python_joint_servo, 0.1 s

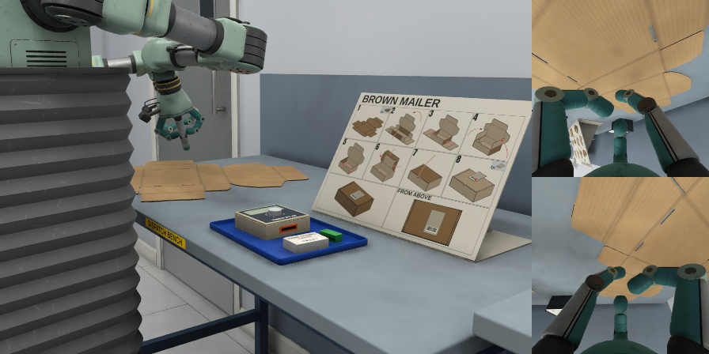R joints 77 4 -93 103 92 -109 77, 461 78 925, 32 4 -95, 51 84 21, 9, tips 0 0 147, 16 10 108, -16 10 109. L joints 60 43 -54 74 110 -96 -74, 604 283 924, 16 -36 -92, 60 77 -20, 9, tips 0 0 146, 16 -9 108, -16 -10 108. Torso joints 423. Base. Camera -382 -1072 1125, 69 70 -20, 71 -70 0
right.servo_j([1.340, 0.074, -1.623, 1.796, 1.612, -1.898, 1.341])
right.gripper.move(0.009)
right.move_thumb(0.000, 0.000, 0.147)
right.move_index(0.016, 0.010, 0.108)
right.move_middle(-0.016, 0.010, 0.109)
left.servo_j([1.049, 0.747, -0.937, 1.290, 1.925, -1.684, -1.300])
left.gripper.move(0.009)
left.move_thumb(0.000, 0.000, 0.146)
left.move_index(0.016, -0.009, 0.108)
left.move_middle(-0.016, -0.010, 0.108)
torso.move(0.423)
base.move(0.000, 0.000, 0.000)

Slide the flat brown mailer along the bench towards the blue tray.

right.servo_j([1.253, 0.031, -1.639, 1.670, 1.505, -1.846, 1.252])
right.move_index(0.016, 0.010, 0.109)
right.move_middle(-0.017, 0.010, 0.109)
left.servo_j([0.977, 0.737, -0.943, 1.354, 1.851, -1.610, -1.278])
left.move_thumb(0.000, 0.000, 0.147)
